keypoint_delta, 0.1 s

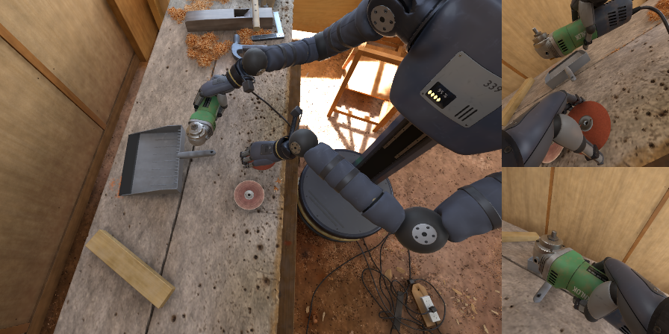R -147 658 459, -27 89 -36, -96 -27 3, 27, tips 22 26 122, 20 74 124, 3 62 123, -12 65 121, -29 69 109. L 26 734 343, 1 99 13, 99 0 -11, 96, tips 15 10 124, 21 -106 124, 3 -101 125, -13 -98 121, -28 -97 106. Camera 793, -1 92 38, 100 1 0

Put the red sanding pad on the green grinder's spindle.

R502494500486496501515503498t496546477i500468490m501492496r500500500l501499500 L514450482488500501513500498t500477504i499513504m501507500r500500500l500498500
